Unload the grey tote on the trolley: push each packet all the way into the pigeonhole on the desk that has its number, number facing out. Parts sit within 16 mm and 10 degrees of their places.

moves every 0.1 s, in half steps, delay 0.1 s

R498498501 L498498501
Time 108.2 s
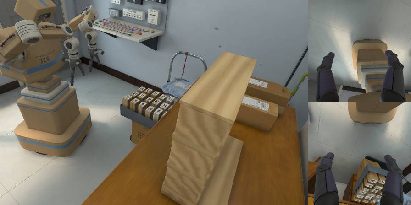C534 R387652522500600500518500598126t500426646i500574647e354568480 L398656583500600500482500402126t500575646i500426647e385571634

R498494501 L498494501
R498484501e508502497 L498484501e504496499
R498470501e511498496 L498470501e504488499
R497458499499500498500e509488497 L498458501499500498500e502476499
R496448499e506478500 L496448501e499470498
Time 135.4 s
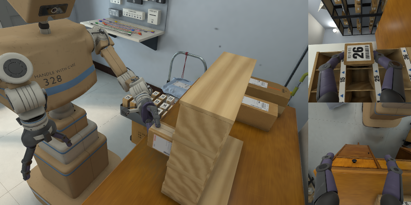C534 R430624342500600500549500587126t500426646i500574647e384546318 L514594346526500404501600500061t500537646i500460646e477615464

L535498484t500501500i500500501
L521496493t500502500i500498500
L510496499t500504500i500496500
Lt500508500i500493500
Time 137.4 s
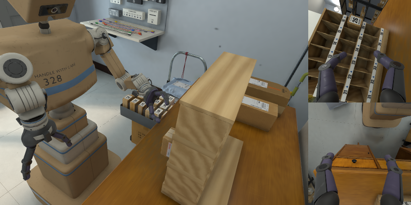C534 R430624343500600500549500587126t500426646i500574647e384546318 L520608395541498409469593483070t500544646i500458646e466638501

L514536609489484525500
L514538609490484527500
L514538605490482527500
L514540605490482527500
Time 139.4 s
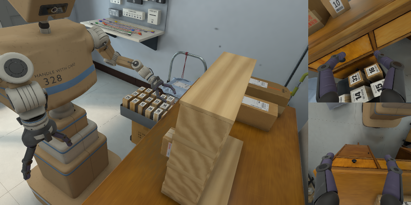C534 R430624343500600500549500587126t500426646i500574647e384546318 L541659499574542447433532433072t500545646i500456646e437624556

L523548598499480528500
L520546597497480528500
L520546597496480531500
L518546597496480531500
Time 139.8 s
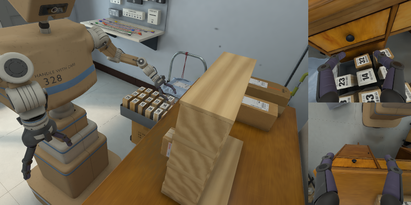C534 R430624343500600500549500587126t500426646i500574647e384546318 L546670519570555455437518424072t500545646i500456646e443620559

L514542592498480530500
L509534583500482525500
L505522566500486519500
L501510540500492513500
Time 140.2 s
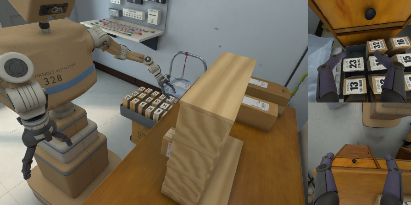C534 R430624343500600500549500587126t500426646i500574647e384546318 L549681540562569463447502415072t500545646i500456646e454614560

L498502520
L497498505503498501500
hold
L499496498
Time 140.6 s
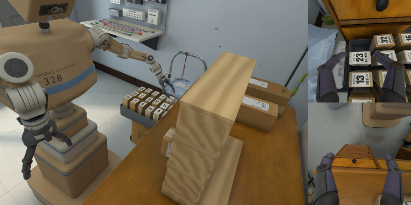C534 R430624343500600500549500587126t500426646i500574647e384546318 L549682544560572465449500414072t500545646i500456646e456613560

hold
Lt500502500i500498500
L498510501t500503500i500496500
L498530501t500503500
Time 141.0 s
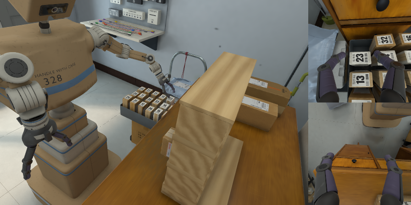C534 R430624343500600500549500587126t500426646i500574647e384546318 L550682544560572465449501414073t500545646i500456646e456613560

L498548501
L500556500i500499500
L500550500
L498540501t500497500i500503500
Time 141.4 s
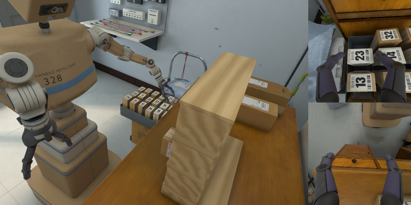C534 R430624343500600500549500587126t500426646i500574647e384546318 L550693544560571465449500414079t500548646i500452646e461617555

L498522501t500488500i500512500
L498508501i500512500
Lt500490500i500512500
Lt500493499i500513499
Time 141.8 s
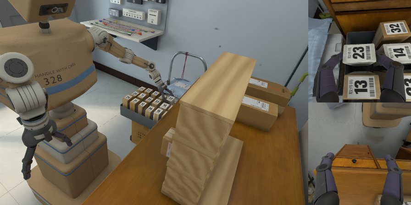C534 R430624343500600500549500587126t500426646i500574647e384546318 L550697544561571465449501414068t500542647i500457647e463618552

L497488499t500480496i500531494
L497474499t500468491i500546484
L497448499500502500500t500467491i500547484
L497426499t500466490i500549482e477470537
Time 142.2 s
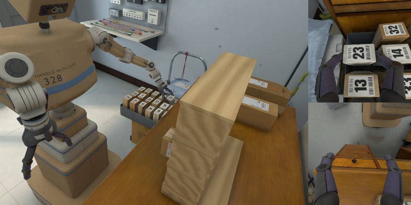C534 R430624343500600500549500587126t500426646i500574647e384546318 L550693544560572465449501414064t500540646i500459646e460617555

L497404499
L497390497
L497382499
L497378499
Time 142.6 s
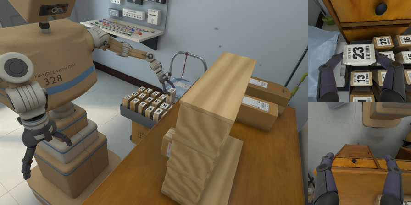C534 R430624343500600500549500587126t500426646i500574647e384546318 L550675544560572465449501414064t500540646i500459646e455610562

L496380495499502498500
L494382489503506495500
L487392479504514486500
L478406465506522479500
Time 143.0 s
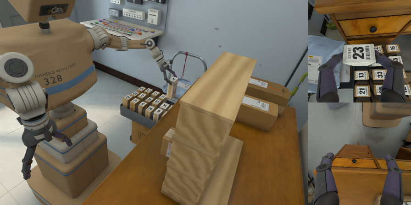C534 R430624343500600500549500587126t500426646i500574647e384546318 L549651543561571465447504415064t500540646i500459646e452603567

L471420457507526472500
L470430455509526470500e463512504
L468438456509526470500
L466444457509526470500
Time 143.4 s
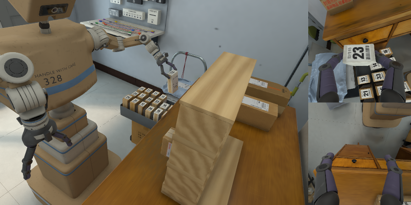C534 R430624343500600500549500587126t500426646i500574647e384546318 L544636535567561458435520426064t500540646i500459646e445604568

L466448455509526470500
L469452453509526470500
L471458453509526470500
L470460449508526468500
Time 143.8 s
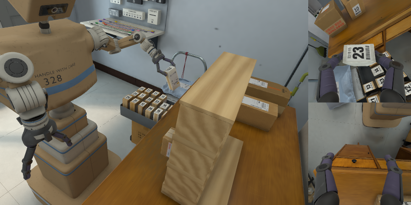C534 R430624343500600500549500587126t500426646i500574647e384546318 L537625524571548448429542443064t500540646i500459646e437609567

L474464448506526468500
L477466444506526468500
L478470442506524468500
L479470437504524469500
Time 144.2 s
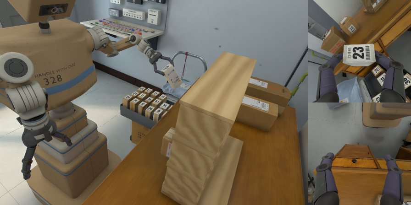C534 R430624343500600500549500587126t500426646i500574647e384546318 L532618512570535438432560458064t500540646i500459646e434614565

L481472431504526467500
L484476427502526468500
L484478423502524468500
L484478421502524468500
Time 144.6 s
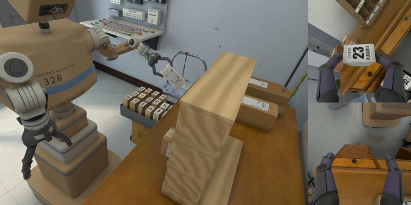C534 R430624343500600500549500587126t500426646i500574647e384546318 L529614499565523428440574469064t500540646i500459646e434618562

L483480413502524468500
L481482405501524466500
L479486400503522465500
L477486394504522467500
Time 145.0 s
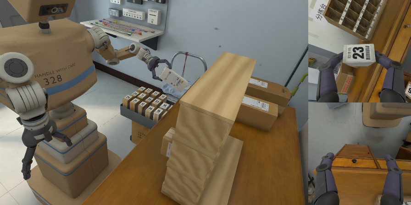C534 R430624343500600500549500587126t500426646i500574647e384546318 L526610480556510418455587479064t500540646i500459646e438624557

L473486389504522469500
L470486388505520471500
L470486388504518473500
L471482389504518475500
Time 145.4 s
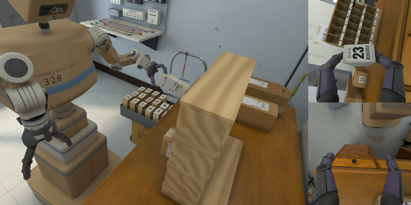C534 R430624343500600500549500587126t500426646i500574647e384546318 L521608457545501411472595487064t500540646i500459646e446629549

L471480389505516477500
L472476391506514479500
L472470391507512483500
L472466393508512485500
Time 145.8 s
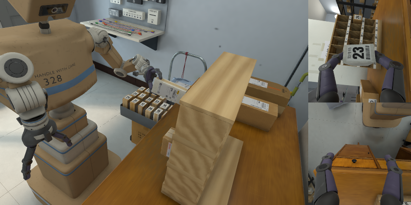C534 R430624343500600500549500587126t500426646i500574647e384546318 L514603431534498406488599493064t500540646i500459646e461634533

L472462398508512485500
L473460408508510485500
L477460421506506487500
L482466441506504492500
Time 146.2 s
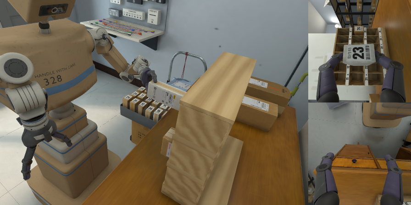C534 R430624343500600500549500587126t500426646i500574647e384546318 L509595411528499404498600499064t500540646i500459646e473633516

L488478466504504494500
L494490487
L497496499500500500500
hold
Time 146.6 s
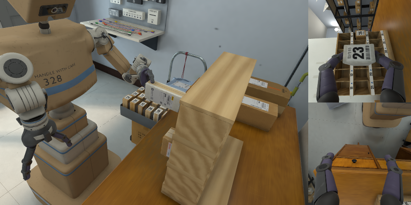C534 R430624343500600500549500587126t500426646i500574647e384546318 L508593407526500403501600501064t500540646i500459646e476631512

hold
L513498496
L533498485497500499500
L549496475
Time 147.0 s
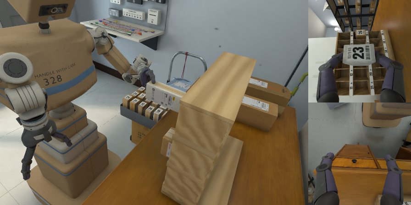C534 R430624343500600500549500587126t500426646i500574647e384546318 L511593405526500404501600500064t500540646i500459646e477631510

L556496471
L562496466
L569496462
L578500457
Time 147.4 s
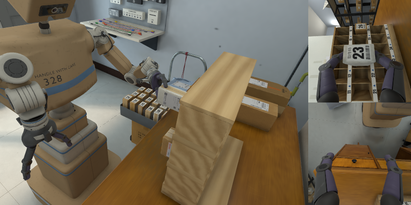C534 R430624343500600500549500587126t500426646i500574647e384546318 L522593399526499403501600499064t500540646i500459646e480628505

L583504453
L578504457
L569504460t500470493i500545485
L552502472t500486498i500522496
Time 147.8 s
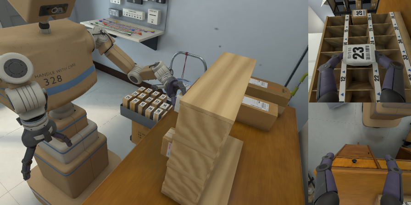C534 R430624343500600500549500587126t500426646i500574647e384546318 L538594389526499403501600499064t500540646i500459646e487621495

L536498481t500501500i500500501
L520496491t500502500i500498500
L509498495t500504500i500496500
L502498499t500507500i500493500
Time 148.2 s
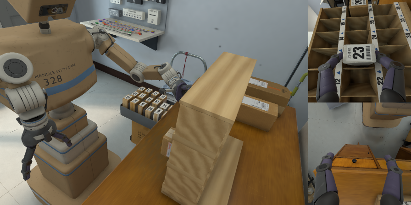C534 R430624343500600500549500587126t500426646i500574647e384546318 L545594385526499403501600499070t500543646i500456647e490615490

Lt500507500i500493500
L488498508t500504500i500497500
L476498517
L458500531498500501500
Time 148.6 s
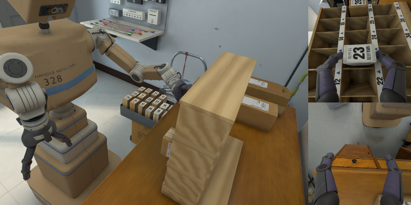C534 R430624343500600500549500587126t500426646i500574647e384546318 L544594386526499404501600499082t500550646i500451647e490616491

L443502545497498503500t500499500
L446516565495494510500
L459534586494490519500t500497500i500502500
L473546600489486525500t500495500i500507500
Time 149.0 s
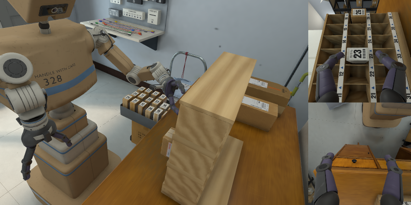C534 R430624343500600500549500587126t500426646i500574647e384546318 L534598398531499405494600497081t500549646i500451647e482627502

L482550603489484529500t500500501i500501500
L490550603489482529500t500494500i500511500
L495550603489482531500t500502500i500501500
L497550604489482531500t500496499i500510499e430526562
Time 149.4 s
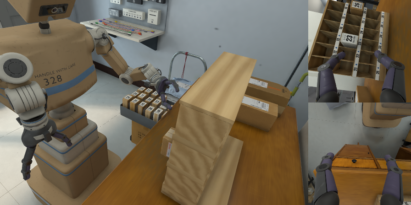C534 R430624343500600500549500587126t500426646i500574647e384546318 L532608417541499409477597489070t500544646i500458647e471635513

L499552604489482531500t500501500i500497500
L501554603492480532500
L502552601492480532500
L503552602492480532500
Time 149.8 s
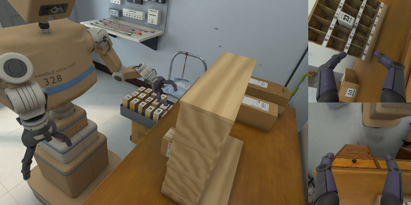C534 R430624343500600500549500587126t500426646i500574647e384546318 L532620440553506416456587478072t500545646i500457647e454639529

L504552604489480531500
L507552601491480530500
L507554603492478532500
L507554601494478532500
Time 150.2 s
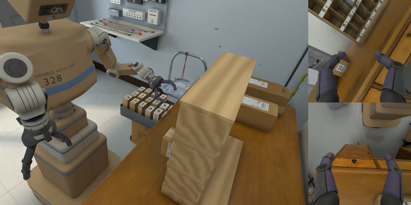C534 R430624343500600500549500587126t500426646i500574647e384546318 L534630459562512422443576467072t500545646i500456647e445638537

L506554599494480532500
L506554599494480532500
L506554599493478530500
L504552598495478529500
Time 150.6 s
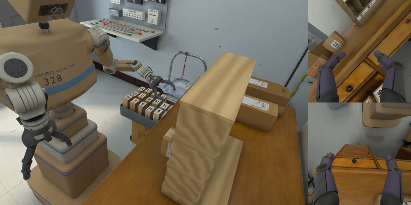C534 R430624343500600500549500587126t500426646i500574647e384546318 L535642479568524431433560455072t500545646i500456647e437634545

L502552601495478529500
L502550599495478529500
L502550601496478531500
L501548597496478531500
